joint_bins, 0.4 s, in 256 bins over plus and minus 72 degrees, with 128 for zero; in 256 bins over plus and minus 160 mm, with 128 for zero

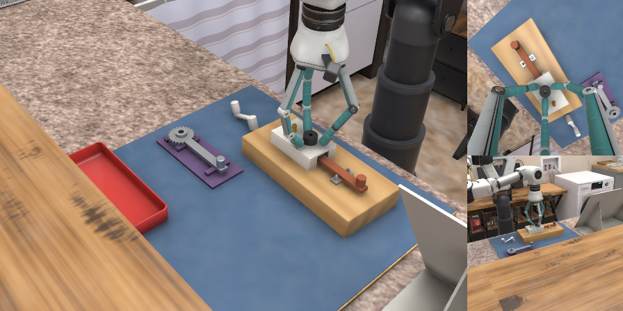R joints 71 16 -86 121 74 -99 168, 396 87 90, 0 0 -100, 43 -90 0, 31, tips 0 -21 199, 19 11 199, -19 11 200. Torso joints 483. Camera 927 555 636, -47 -60 -64, -78 63 -1

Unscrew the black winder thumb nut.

128 128 128 128 128 128 128 28 128 133 128 124 126 128 132 125 128 128
